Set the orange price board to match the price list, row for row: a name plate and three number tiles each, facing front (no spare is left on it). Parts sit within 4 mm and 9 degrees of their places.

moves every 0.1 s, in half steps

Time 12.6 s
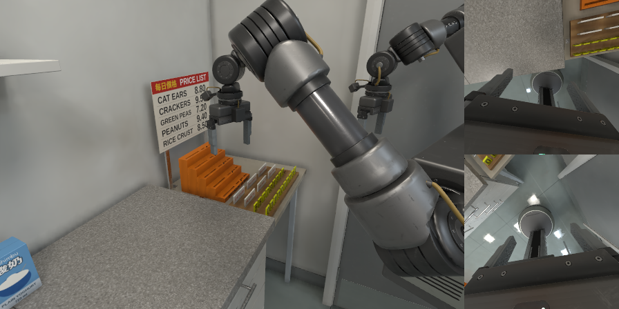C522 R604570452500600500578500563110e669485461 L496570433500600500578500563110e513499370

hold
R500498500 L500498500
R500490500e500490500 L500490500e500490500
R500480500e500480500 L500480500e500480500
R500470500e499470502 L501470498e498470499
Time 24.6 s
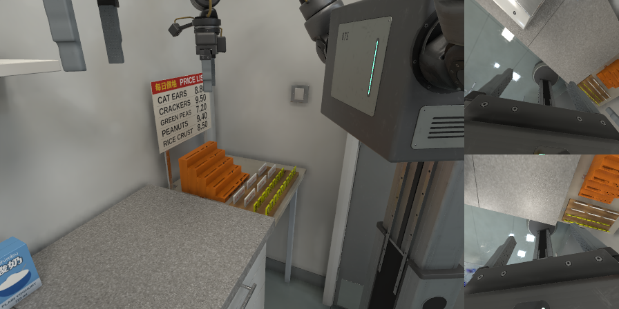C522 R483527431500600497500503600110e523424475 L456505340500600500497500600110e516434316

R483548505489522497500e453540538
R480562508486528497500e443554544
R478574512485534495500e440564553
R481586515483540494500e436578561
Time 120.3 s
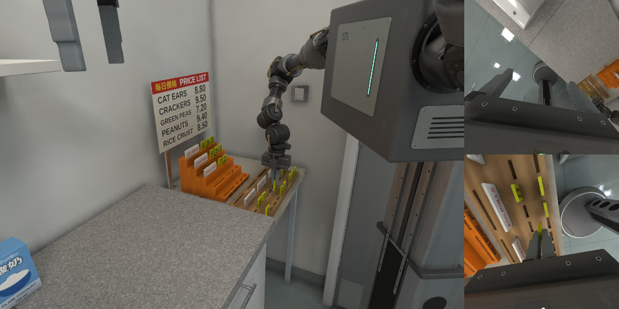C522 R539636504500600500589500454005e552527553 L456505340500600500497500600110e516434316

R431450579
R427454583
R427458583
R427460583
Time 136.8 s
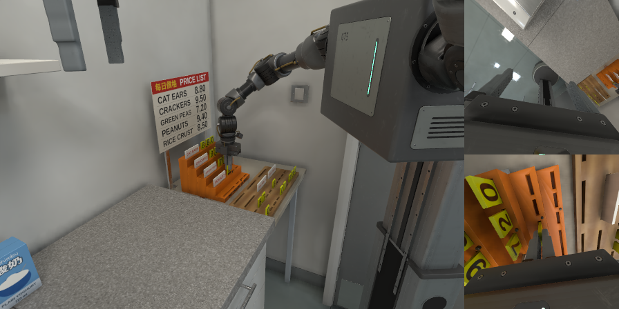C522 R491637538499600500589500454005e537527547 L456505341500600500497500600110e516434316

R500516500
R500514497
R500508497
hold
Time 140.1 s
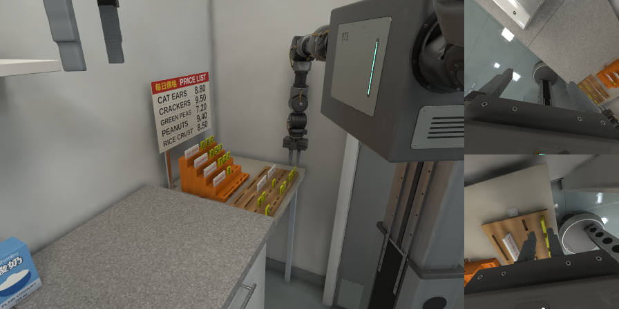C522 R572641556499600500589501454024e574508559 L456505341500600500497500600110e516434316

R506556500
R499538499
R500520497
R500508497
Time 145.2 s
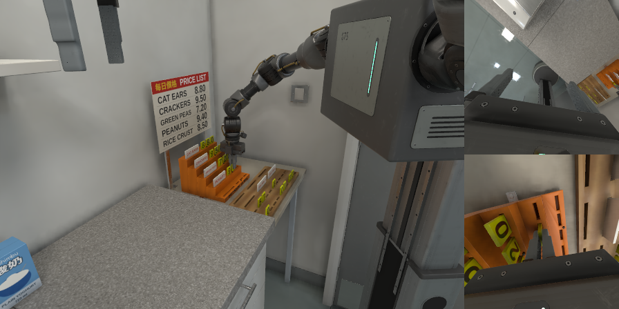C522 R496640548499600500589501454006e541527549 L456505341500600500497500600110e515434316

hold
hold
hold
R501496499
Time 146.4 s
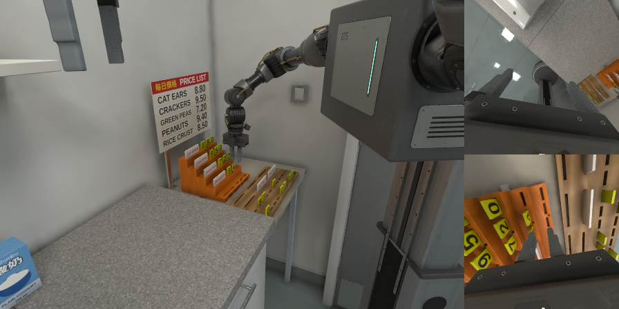C522 R501627537499600500589501454024e547519553 L456505341500600500497500600110e515434316

R546496396
R547500394
R547504394
R547508394e468524483
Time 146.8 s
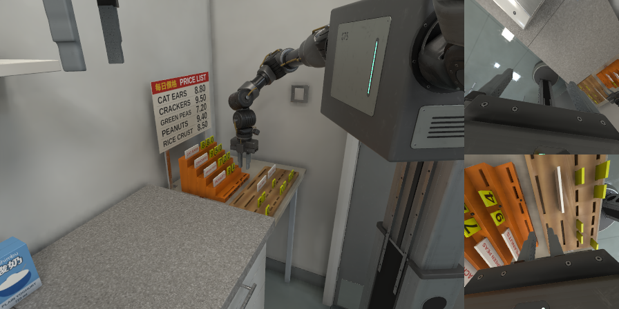C522 R510626515499600500589501454024e545522552 L456505341500600500497500600110e515434316

R547512394
R546514396
R546518396
R547522397
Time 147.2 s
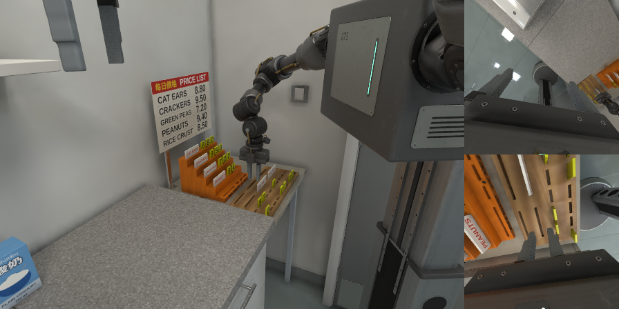C522 R519629494499600500589501454024e536531546 L456505341500600500497500600110e515434316

R545528399
R544534403
R536544418
R527552440
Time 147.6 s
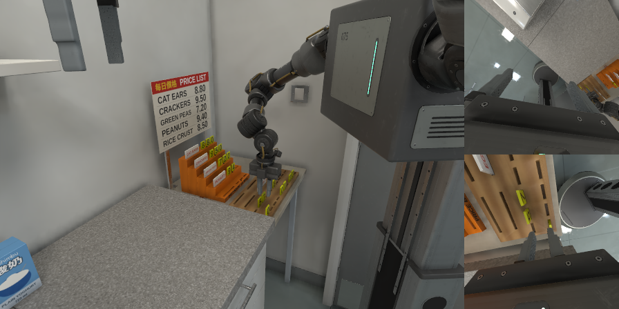C522 R527636474499600500589500454024e526546532 L456505340500600500497500600110e515434316

R514560468
R505562487
R500548500
R500530503
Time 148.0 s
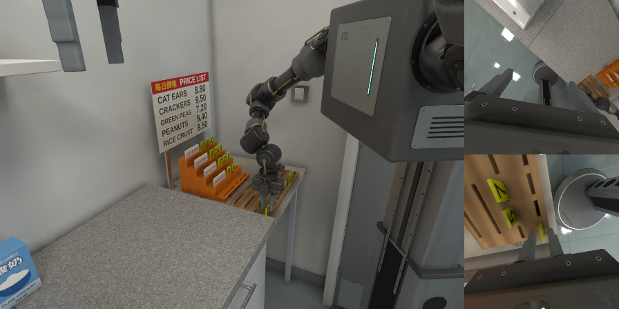C522 R529648470500600500589500454024e527554528 L456505341500600500497500600110e515435316

R500514500
R500504500
hold
hold
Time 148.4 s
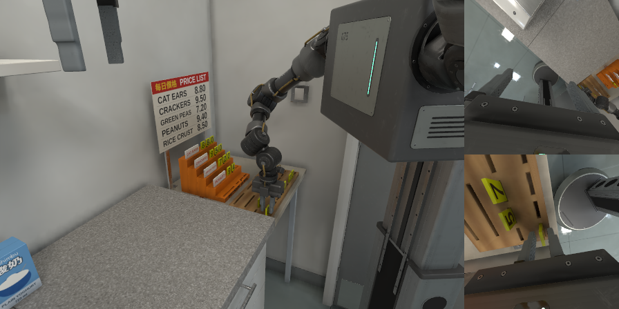C522 R529650470500600500589500454024e528554528 L456505340500600500497500600110e515434316

R500500500500500500476
hold
hold
hold
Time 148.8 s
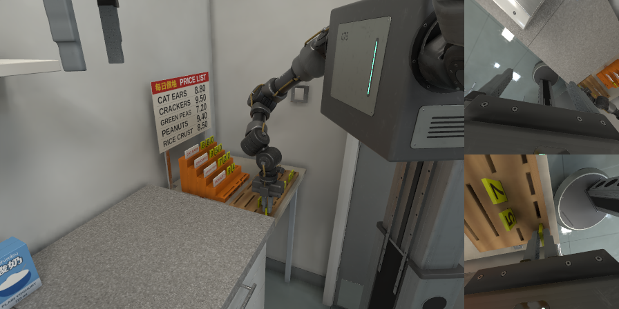C522 R529650470500600500589500454010e528554528 L456505341500600500497500600110e515435316

hold
hold
R499496501
R499482501
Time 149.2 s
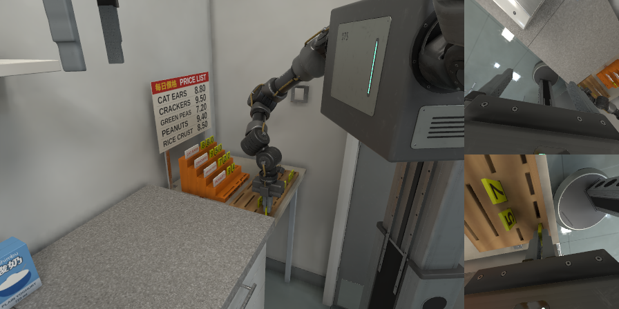C522 R529649470500600500589500454005e528554528 L456505340500600500497500600110e515435316

R499466501
R495448507e478470506
R495436518
R485436546
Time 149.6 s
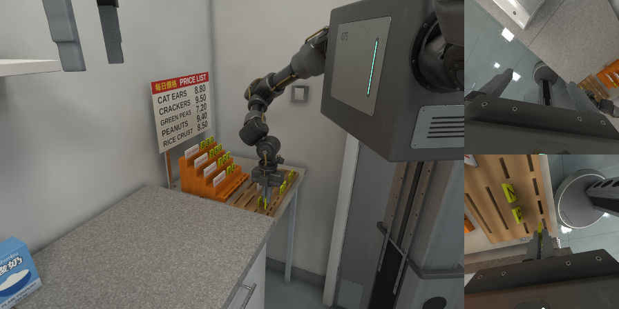C522 R528640471499600500589501454005e525549530 L456505340500600500497500600110e515434316

R476442574
R469454593
R467462600
R467470603
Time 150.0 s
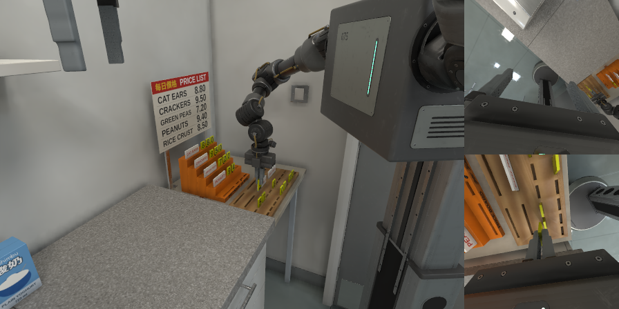C522 R523630489500600500589500454005e534534544 L456505341500600500497500600110e515435316

R464474603
R462476603
R463480605
R463482605
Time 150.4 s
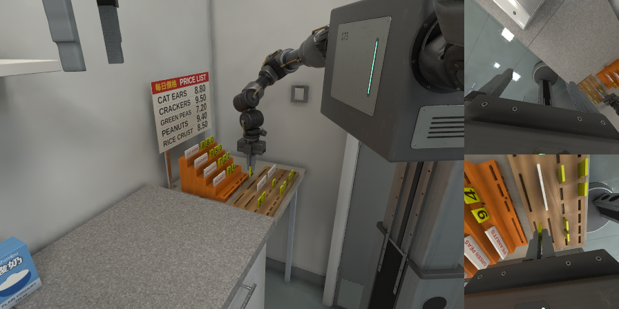C522 R515624513500600500589500454005e546522552 L456505340500600500497500600110e515435316

R463486607
R464488606
R464490606
R463494605
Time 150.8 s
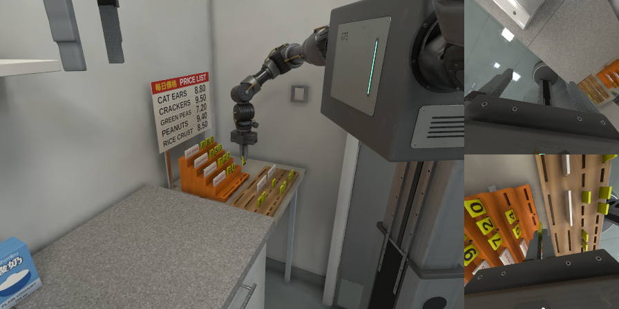C522 R509622532500600500589500454005e553516555 L456505341500600500497500600110e515435316

R463498605
R468504595
R471508584
R479518560
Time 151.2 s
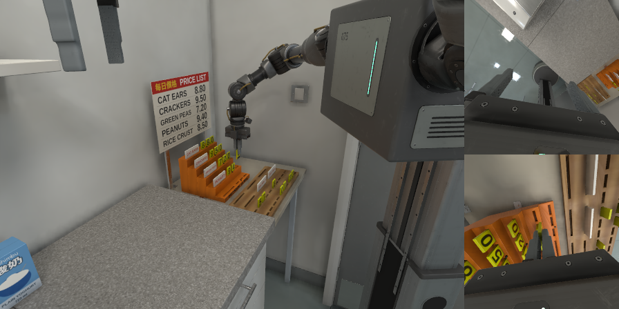C522 R502623554500600500589500454005e552517555 L456505341500600500497500600110e516435316

R487528536e476512492
R495544515
R496552504
R501546499
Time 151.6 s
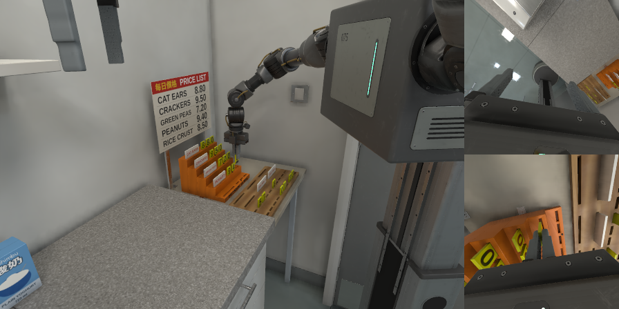C522 R501631557500600500589500454005e547521553 L456505341500600500497500600110e516435316

R501532499
hold
R501504499
hold
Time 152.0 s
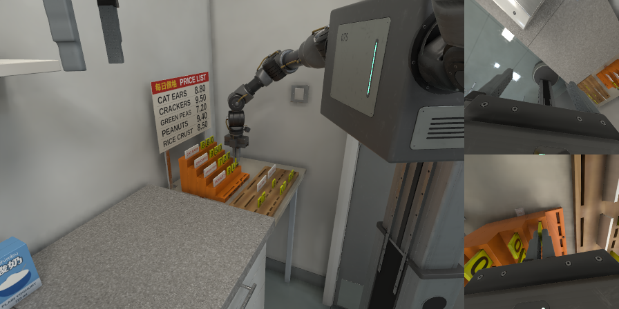C522 R501635557499600500589501454005e546523552 L456505341500600500497500600110e516435316

hold
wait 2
R499502499
hold
R500504497
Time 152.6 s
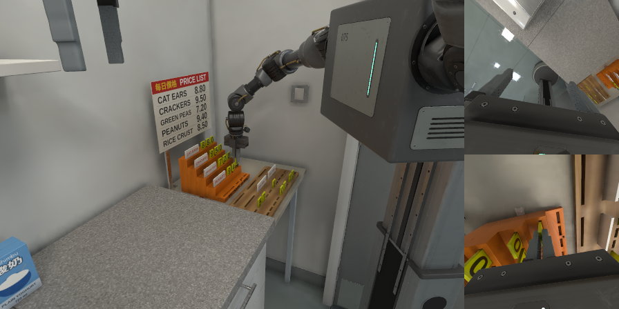C522 R501636557499600500589501454005e545523552 L456505341500600500497500600110e516435316

R500508500
R500512500
R500514500
R500516500
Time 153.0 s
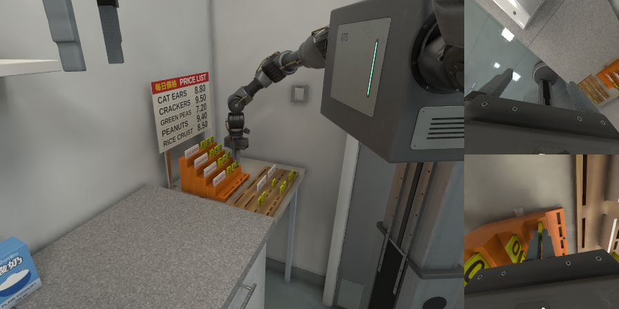C522 R501638557500600500589501454005e545525551 L456505341500600500497500600110e516435316

R499516499
R500510497
hold
hold
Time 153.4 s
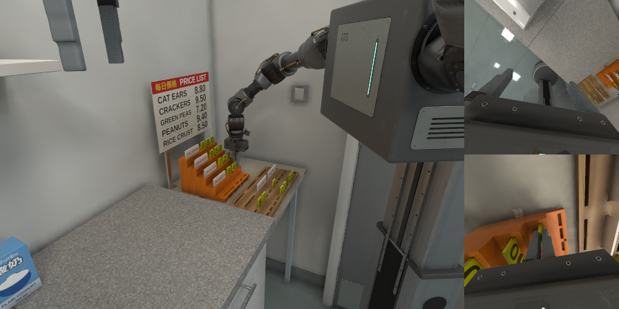C522 R501640557499600500589501454005e544526551 L456505341500600500497500600110e516435316

R501502499499500499519
hold
hold
hold
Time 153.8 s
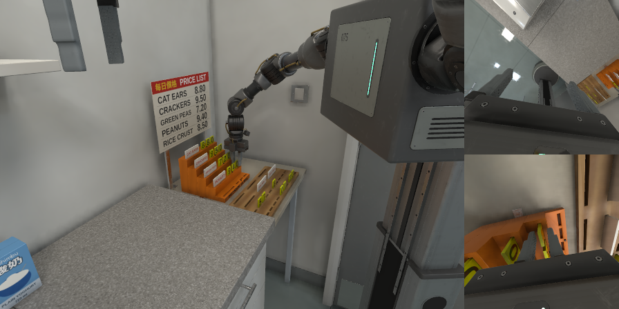C522 R501640557500600500589500454024e544526551 L456505341500600500497500600110e516435316

hold
hold
R500490500
R500476500
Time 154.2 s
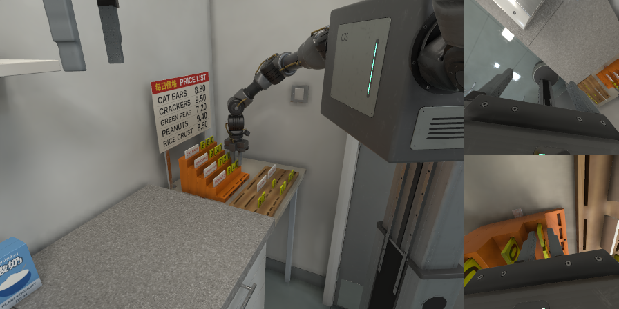C522 R501640557500600500589500454024e544526551 L456505341500600500497500600110e516435316

R500460500
R501448499
R518448499
R547460498
